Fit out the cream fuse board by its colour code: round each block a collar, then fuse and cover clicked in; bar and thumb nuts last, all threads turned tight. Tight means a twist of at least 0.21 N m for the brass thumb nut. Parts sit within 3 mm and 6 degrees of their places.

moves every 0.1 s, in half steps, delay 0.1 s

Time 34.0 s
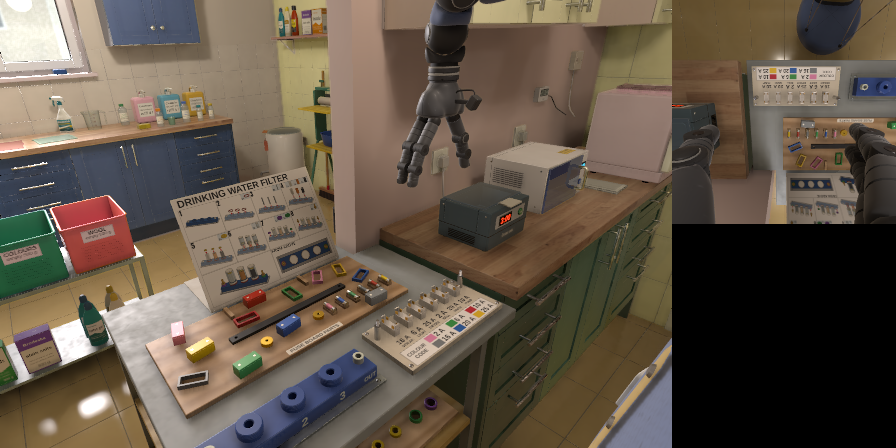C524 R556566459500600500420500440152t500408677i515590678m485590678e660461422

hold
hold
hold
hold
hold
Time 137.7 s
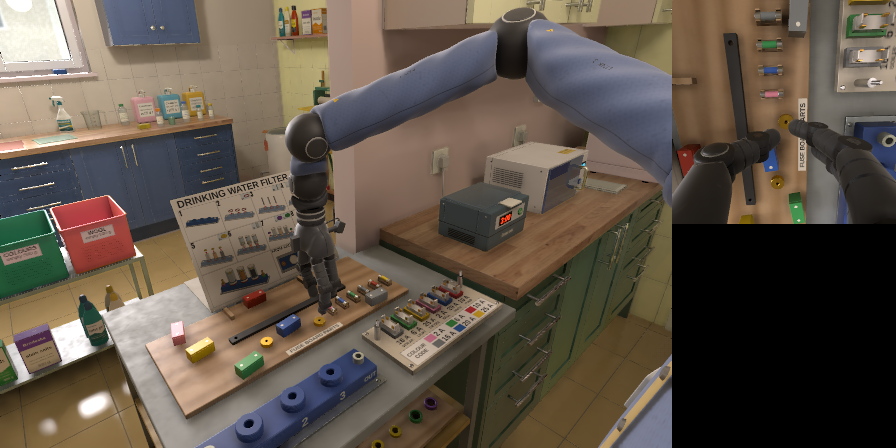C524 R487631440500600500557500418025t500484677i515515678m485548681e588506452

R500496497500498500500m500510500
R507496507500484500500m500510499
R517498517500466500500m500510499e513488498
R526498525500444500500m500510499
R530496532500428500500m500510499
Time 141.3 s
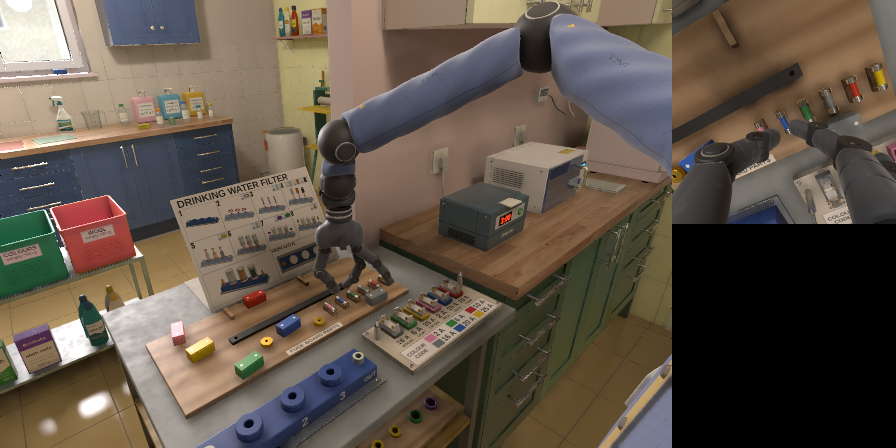C524 R501637456499600500599501516058t500484677i515515678m485616663e600504453

R500528497m500502499
R500534497m500503498
R500532497m500503498
R500524497501500499500m500503498
R500516497
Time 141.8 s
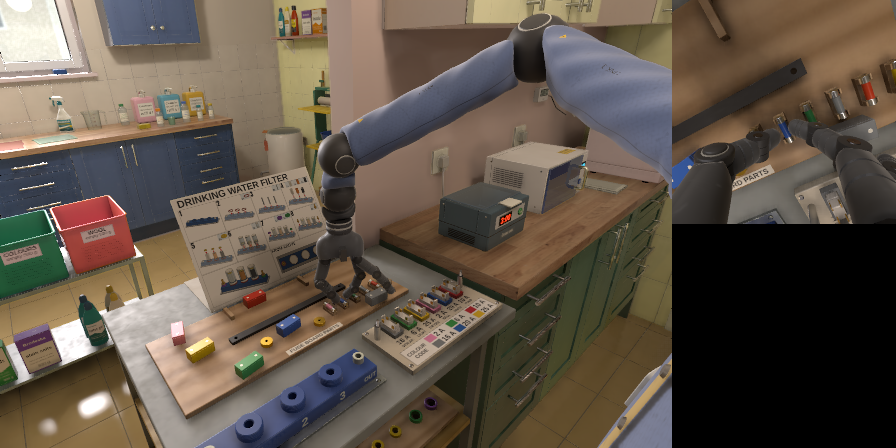C524 R501645456500600500599500516060t500484677i515515678m485620660e598509455

R500508497m500503498
Rm500503498
Rm500503498
Rm500503497
Rt500504499i500491496m500502498
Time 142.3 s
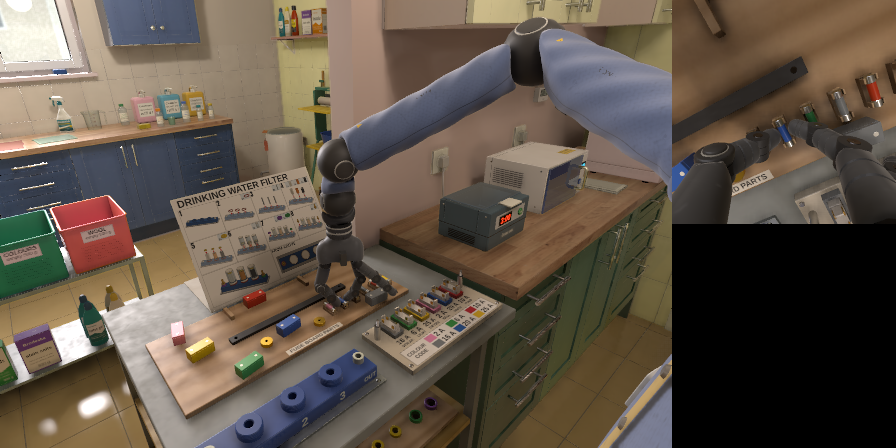C524 R501647456500600500599500516063t500484677i515515678m485625657e597510455

Rm500503497
Ri500491496m500503497
Rt500505499i500491496
Rt500507499m500503497
Rm500503497
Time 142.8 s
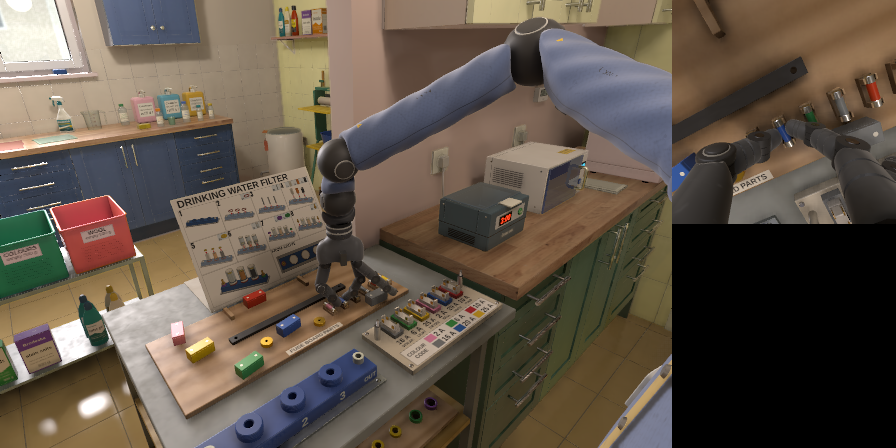C524 R501647456500600500599500516059t500486677i515511676m485625657e597510455

Rt500508498
Rt500508497m500503497
Rt500509496
Rt500509495i500491496
Rt500508495
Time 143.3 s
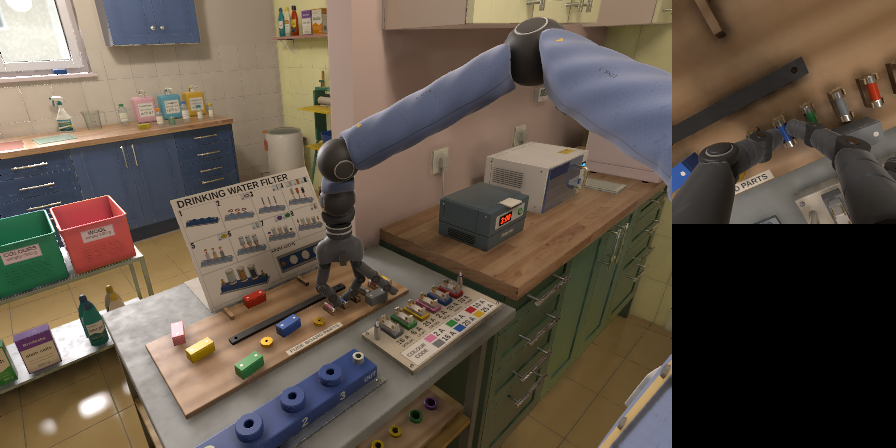C524 R501647456500600500599500516059t500488677i515512677m485627655e597510455

hold
Rt500506496i500491496
Rt500506497
Rt500505498
R500490497t500505500i500493497m500502498
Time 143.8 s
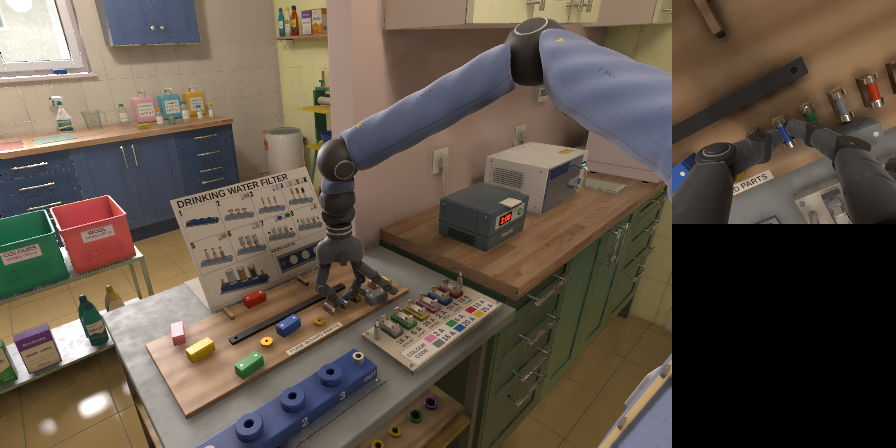C524 R501647456500600500599500516059t500488676i515511676m485627655e597510455

R499478496
R503458497t500505500
R510438498
R532434498t500504499e541464492
R565446499t500504498e571470496
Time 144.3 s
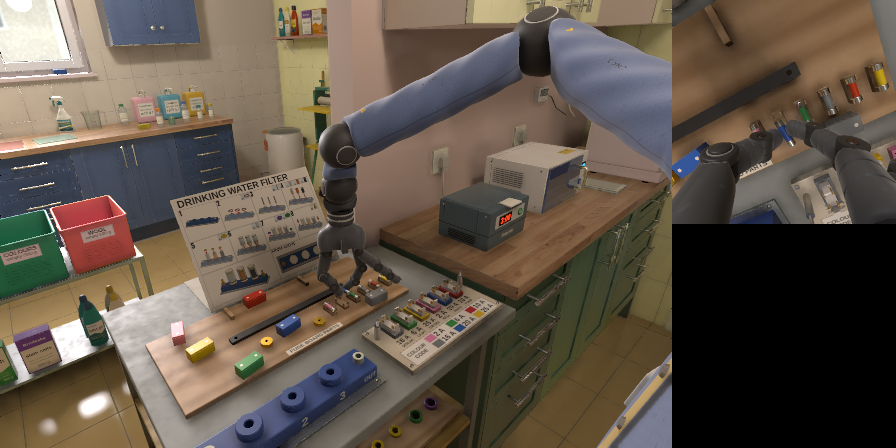C524 R503637456500600501599500516060t500488678i515511676m485629653e600506454

R592466502e593484501
R605484504e600496502
R609496502e602504501
R608498501499500499500e602508498
R606496502e603510494
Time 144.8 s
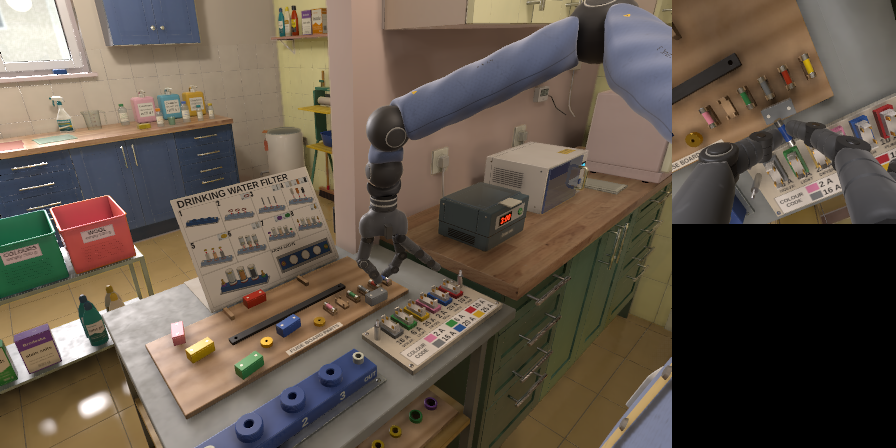C524 R529631457499600501599500516060t500488677i515511676m485629653e625501453

R606496502e604512490
R603498499e610538492
R600500499e610554492
R585510501
R552520500
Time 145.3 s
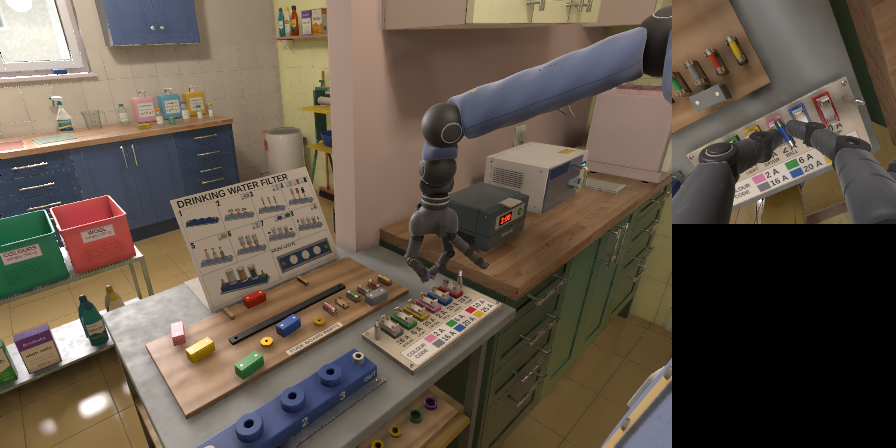C524 R557632458499600500599501516060t500488677i515511676m485629653e656508451

R524520498
hold
hold
hold
R501498499
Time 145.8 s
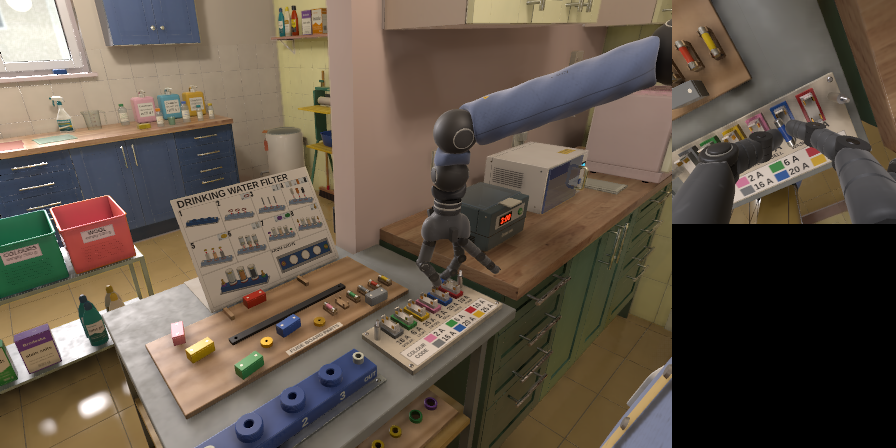C524 R562635458500600500599500516060t500488677i515511676m485629653e662511450

hold
hold
R500498497
hold
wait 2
R499510499500508500500
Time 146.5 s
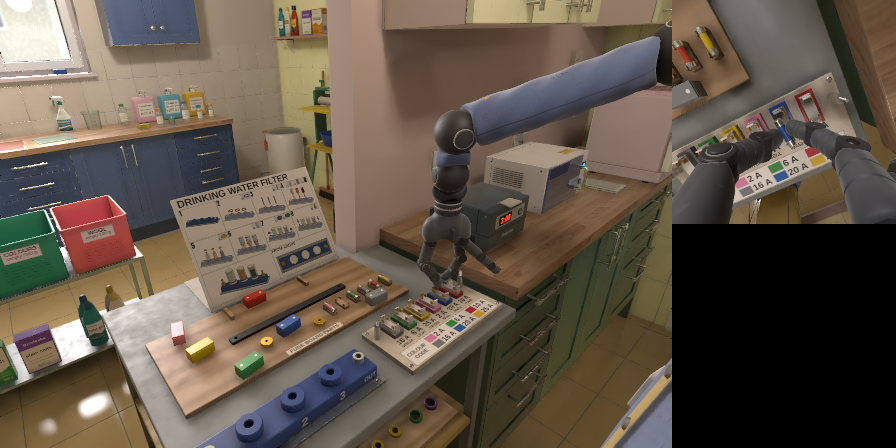C524 R563636458500600500599500516060t500488677i515511676m485629653e663512450

R497522500500514500500
R499522499
R499516499
R500512497
R500510494
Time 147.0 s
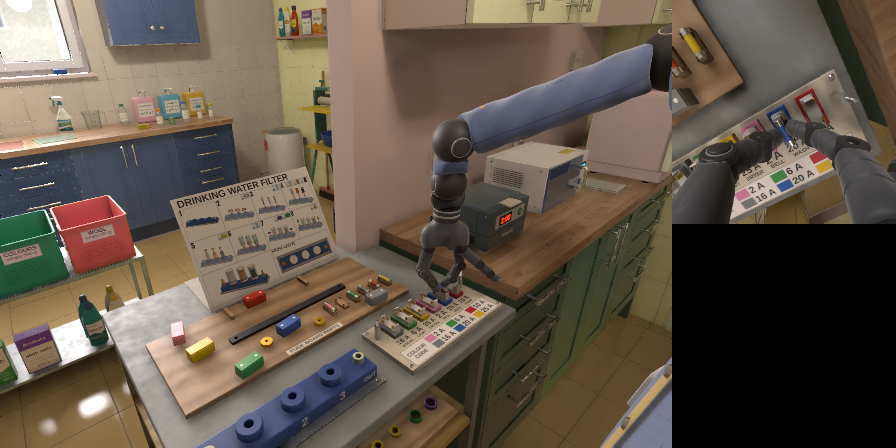C524 R562641458500600500599500510060t500488677i515511676m485629653e661514451

R500504494
R501500496
R501498496
R501500496
hold
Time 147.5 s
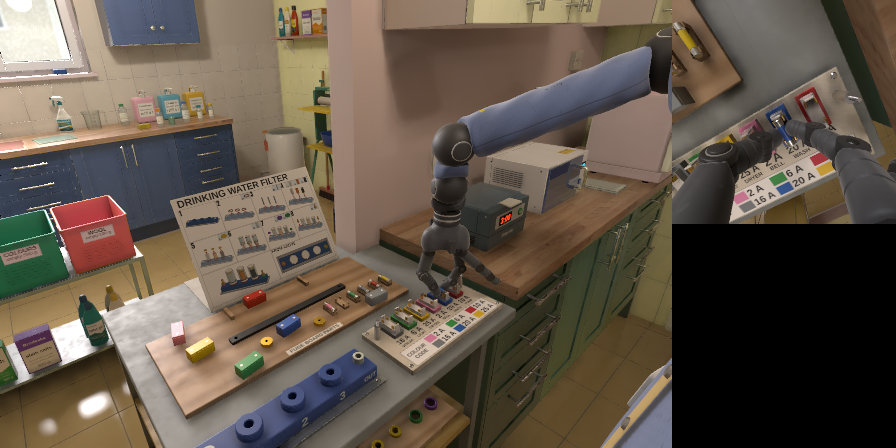C524 R563643458500600500599500510060t500488677i515511676m485629653e661515451

R500500497
hold
hold
Rt500495500i500504500
Rt500496499
hold
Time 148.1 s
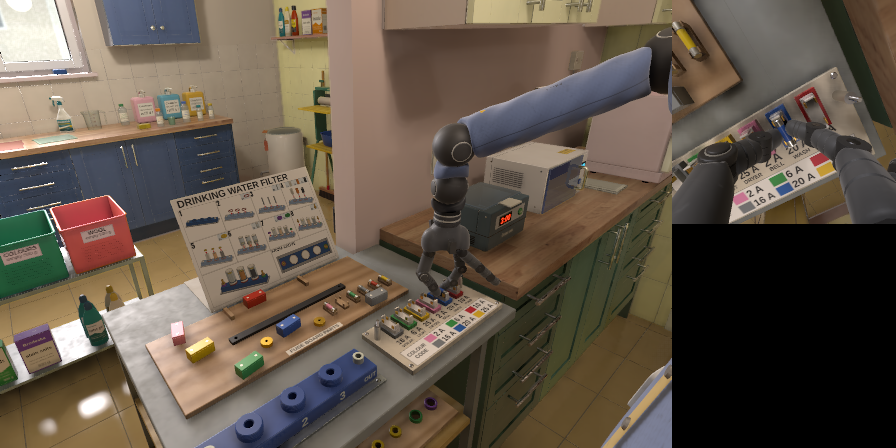C524 R563643458500600500599500510062t500486677i515512676m485629653e661515451

Rt500497500i500504500
Rt500499500i500502501
Ri500500501
Rt500501500i500498501
Ri500498501
hold
Ri500500501
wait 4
R499496496
hold
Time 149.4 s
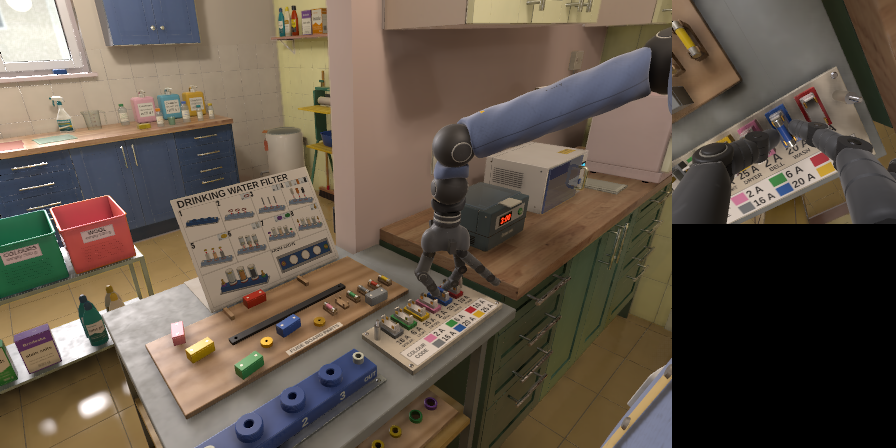C524 R563643458500600500599500510065t500484677i515515678m485629653e661516451

hold
hold
R500484497
R501474499e506488494
R506472500
R509478503500496500500
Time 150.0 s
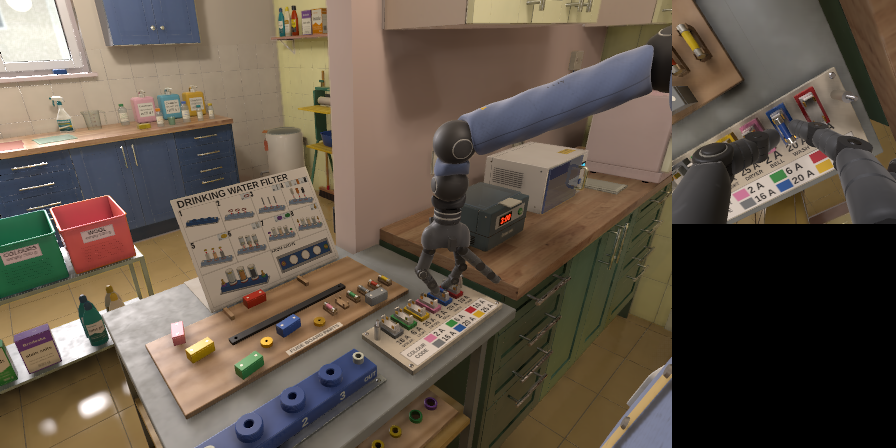C524 R563640458500600500599500510065t500484677i515515678m485629653e662514451

R513484507500488500500
R514490511500480500500
R511498508500478500500
R507502504500482500500
R503506500500490500500
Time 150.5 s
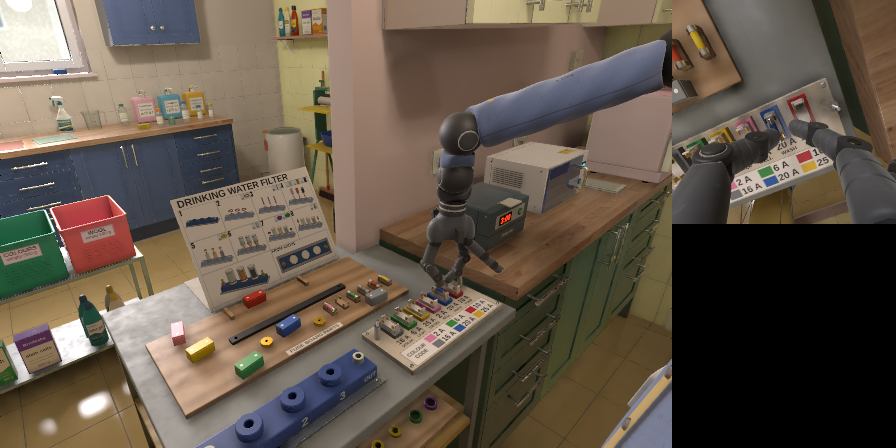C524 R566638460500600500597500523065t500484677i515515678m485629653e666513449

R500508497
R500510497
R500514497
R501516496t500499501
R503518497500500497500t500498502
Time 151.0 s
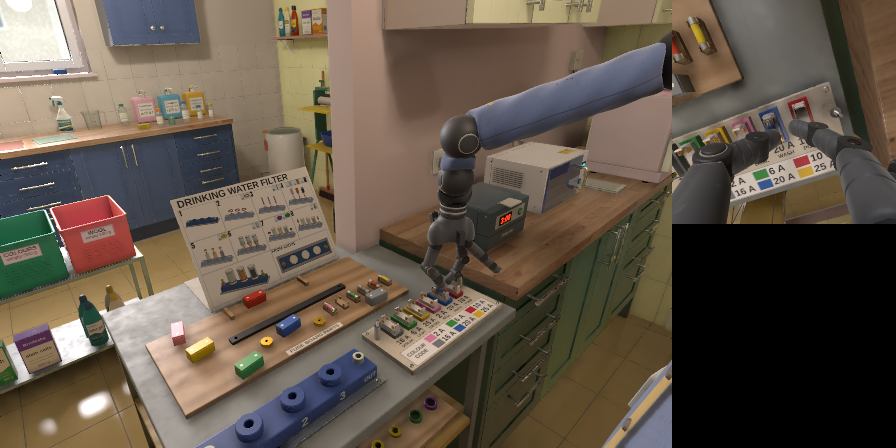C524 R566639461499600500596501527064t500485676i515515678m485629653e666514449

hold
Rt500498502
R506516497t500497502
hold
Rt500496503
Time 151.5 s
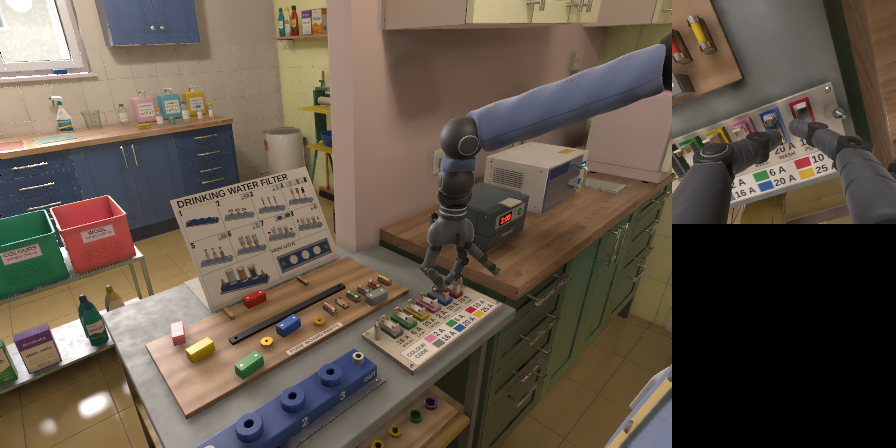C524 R566640461499600500596501527063t500486676i515515678m485629653e666515450

hold
R503506497t500495503
R503494497t500494503
R503482497t500493503e497488497
R499472496t500493502e499482496
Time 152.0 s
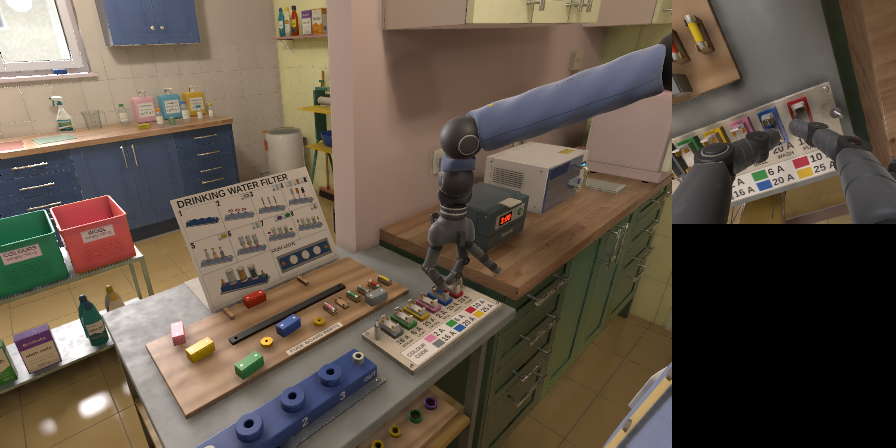C524 R567639461500600500596501527067t500483678i515515678m485629653e666515449

R480462500501502499500t500500499
R455458509501504499500t500504498
R427468518500504500500
R407486524500506500500t500503499
R396496527500508500500e396486522
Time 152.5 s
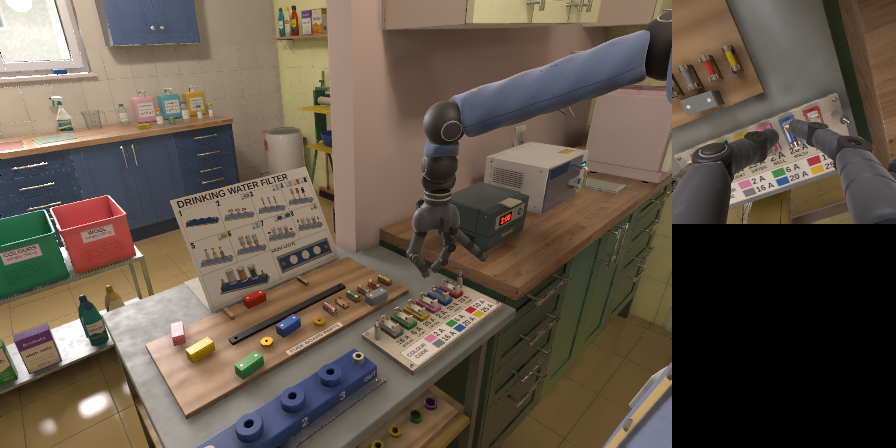C524 R555631464500600500597500525067t500483677i515515678m485629653e658509451

R394498529500508500500
R396498527501508501500
R401502525501508501500
R423512520
R452526512501502501500
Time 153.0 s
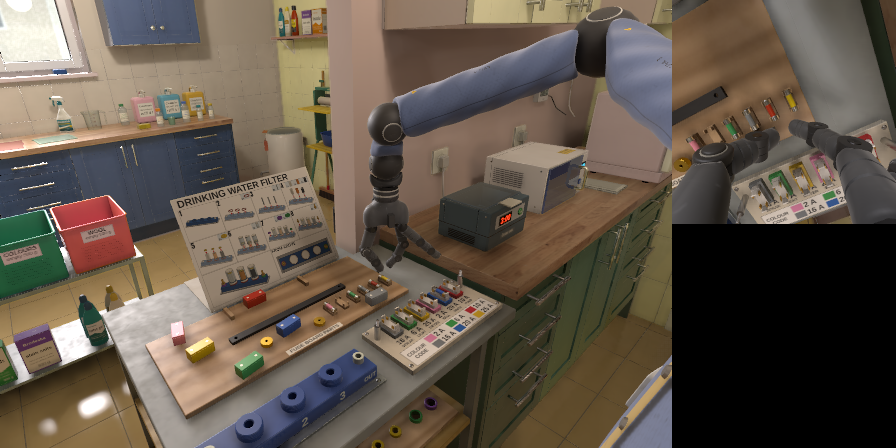C524 R528632472501600499598499517066t500483677i515515678m485629653e629507455

R479524505
R494510500
hold
hold
R500500497
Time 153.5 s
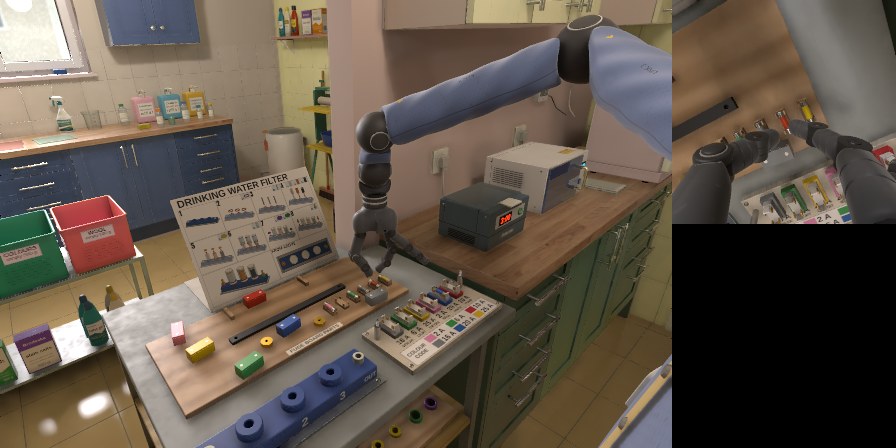C524 R523637474500600500599500517066t500483677i515515678m485629653e622510457

R500514497e494508503
R501528496
R501534496
R501534499
R501524499
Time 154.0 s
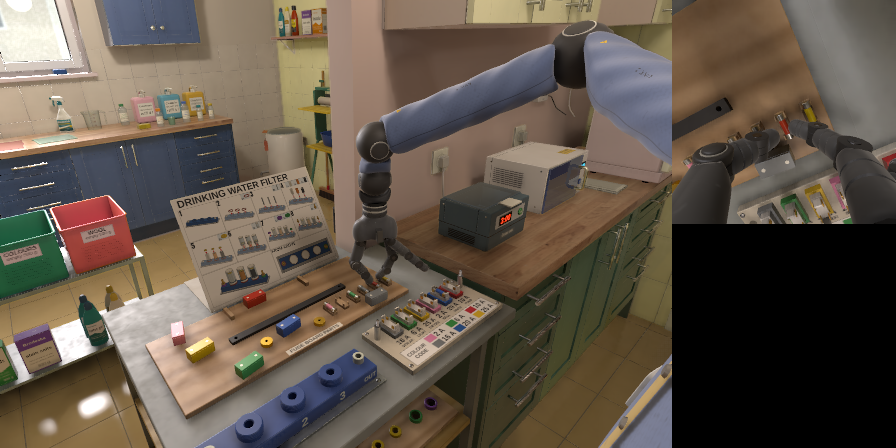C524 R523643474500600500599500517066t500483677i515515678m485629653e621512457

R501516496
R499508496
hold
R500496497
Rt500501500
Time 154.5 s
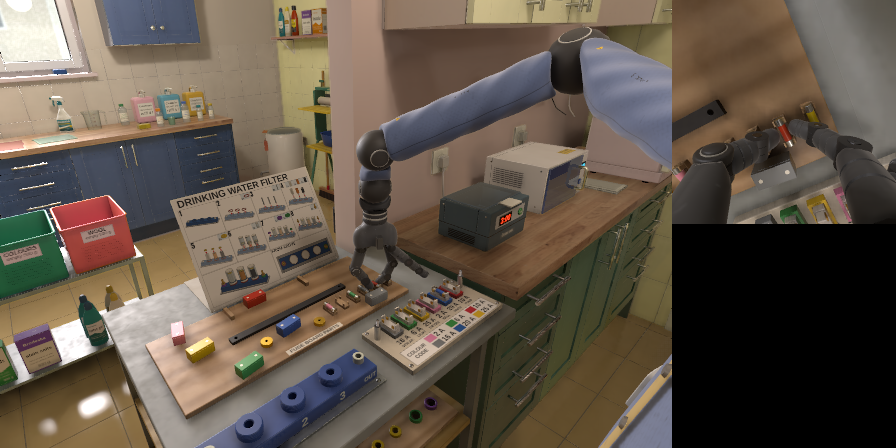C524 R523647474500600500599500517066t500483677i515515678m485629653e620515458

Rt500505500i500492497
hold
Ri500492497
Rt500504499i500493497
Rt500506498
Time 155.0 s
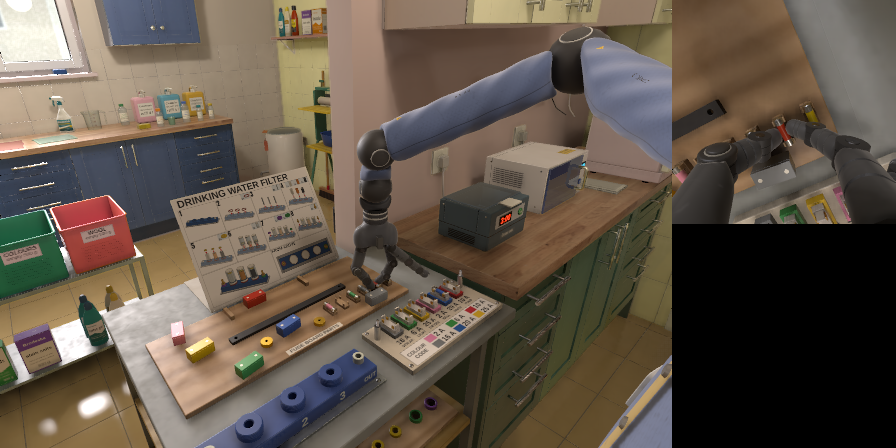C524 R523647474500600500599500517061t500486678i515511677m485629653e621515458

Rt500507497i500493497
Rt500508496
Rt500508496
hold
hold
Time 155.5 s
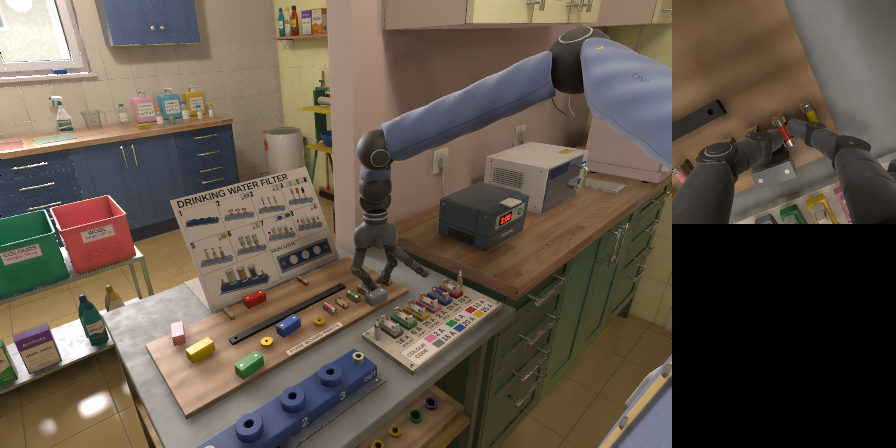C524 R523647474500600500599500517059t500489676i515512677m485629653e621515458

R500484497
R501470499
R506448497
R513436496500506500500e518470490
R523442494500530500500
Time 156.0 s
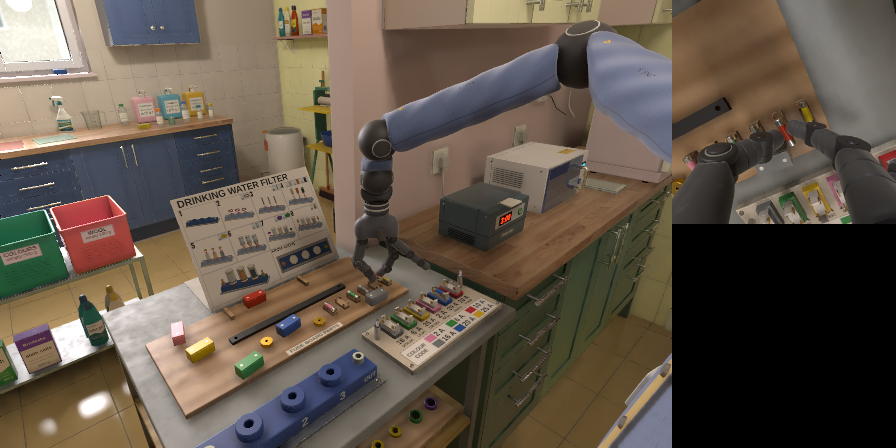C524 R524639473500600500599500516059t500489676i515512677m485629653e623512457

R532460492501556499500
R537476494501572499500
R538486495500578500500e541514501
R539494494500580500500e541516501
R539496491500580500500e541520501
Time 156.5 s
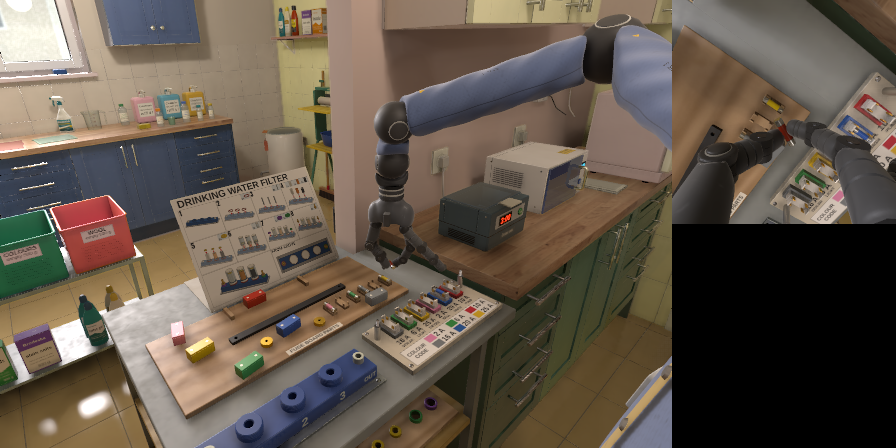C524 R534632473500600500591501459059t500489676i515512677m485629653e634510456

R541496492500580500500e542520499
R539496494500580500500
R539496494500580500500
R541498492499580499500
R538498492499578499500e537516496
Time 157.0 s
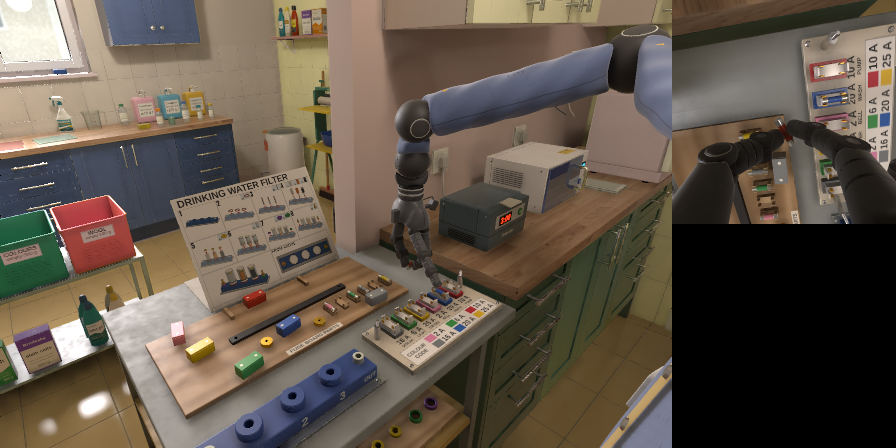C524 R545631471499600500539501408059t500489676i515512677m485629653e646515455

R539498494501578499500e534506494
R539496494501580499500e531486488
R541496492500580500500e534494488
R539496494500580500500e539510491
R541498492500580500500e541520492
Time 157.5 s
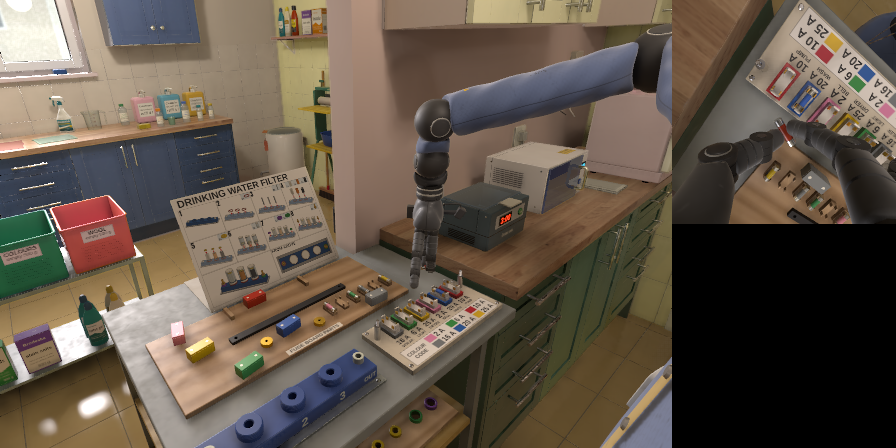C524 R556631470500600500466500406059t500489676i515512677m485629653e656515453

R539498494500578497500e539520494
R539498494500578497500e541518492
R538500492500580500500e541520489
R538504492500578500500e544522489
R532512492500564500500e532522492
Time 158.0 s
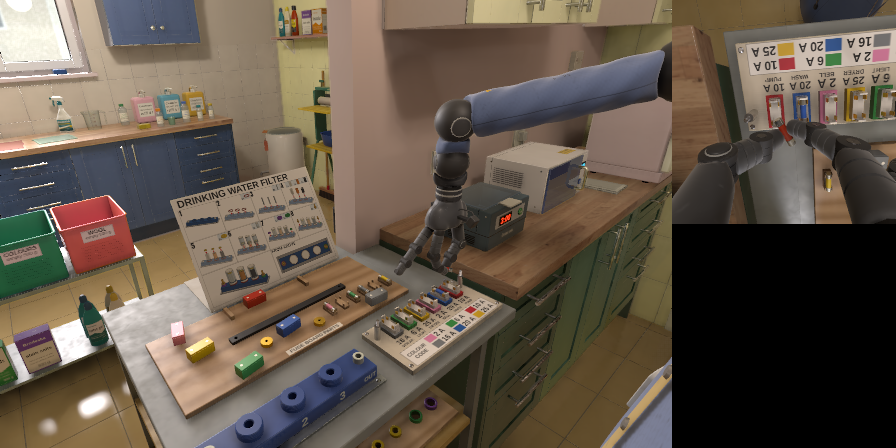C524 R567632469500600500411500455059t500489676i515512677m485629653e668519450

R524520495501548499500
R511516497501528499500
hold
hold
hold
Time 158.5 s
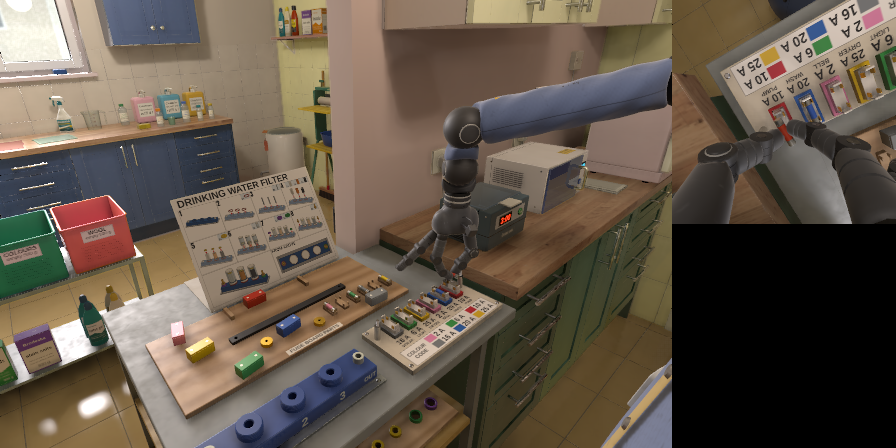C524 R571636469500600500401500484059t500489676i515512677m485629653e672523449

R499506499506506494500
R499518501510512490500
R499520501507510493500
R499516499
R501514496501500499500
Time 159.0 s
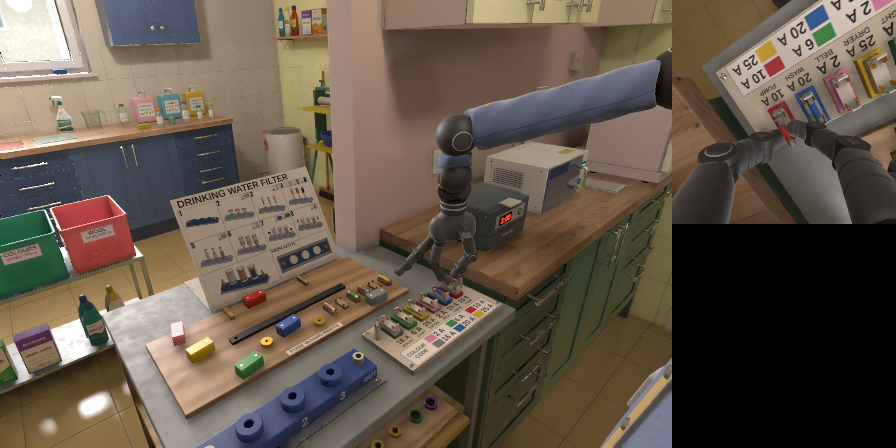C524 R571640469505600504401506490059t500489676i515512677m485629653e668523451

R501512496
R501506496
hold
R501498496
R500498494
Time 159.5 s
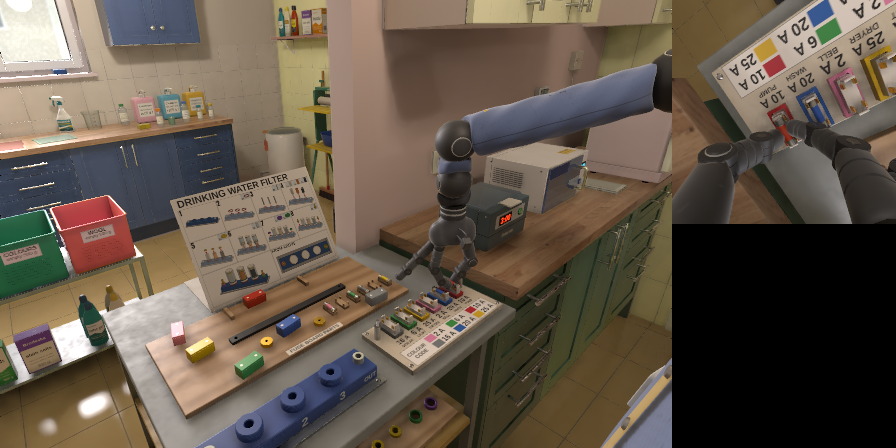C524 R571642469506600505401506490059t500489676i515512677m485629653e667524451

hold
R500500497
hold
Rt500499501i500493497
Rt500498502
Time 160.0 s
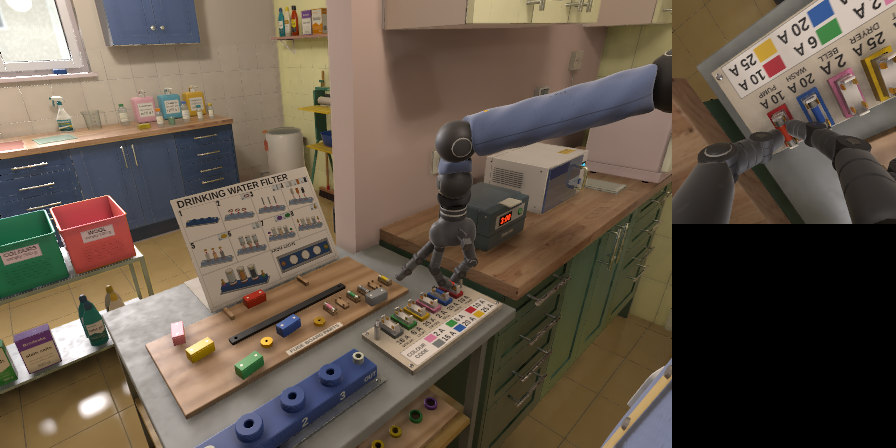C524 R571643469506600505401506490059t500489676i515512677m485629653e667524451

Rt500497502
Rt500494501i500503500
Rt500497499i500503500
Rt500497499
Rt500500499i500504500
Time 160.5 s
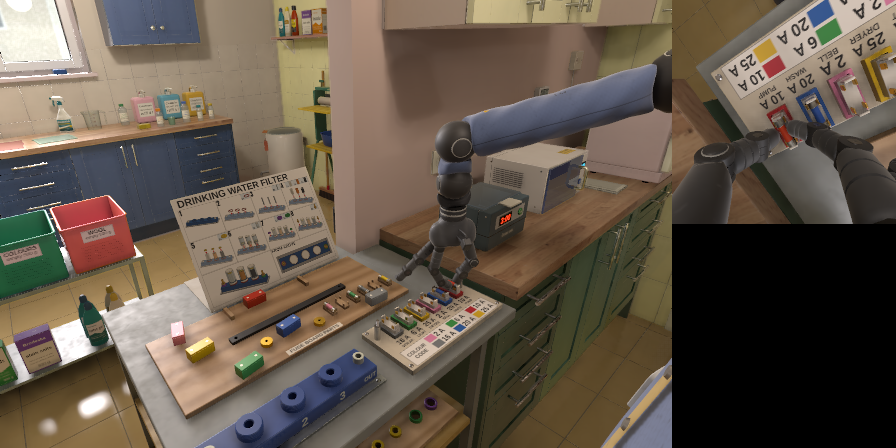C524 R571643469506600505401506490065t500483677i515513676m485629653e667525451

Ri500504500
Ri500505501
Rt500501500i500502501
Ri500498501
hold
hold
